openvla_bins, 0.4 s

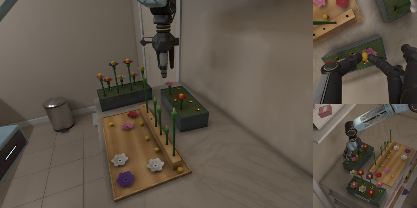R 39 -153 792, 5 85 53, 12 -53 84, 11, tips 0 -18 176, 30 94 176, 0 16 177, -30 95 176. Camera 479, -5 -86 -51

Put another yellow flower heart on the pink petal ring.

149 137 143 130 157 147 0 128 128 128 128 128 128 128 128 128 128 128 128
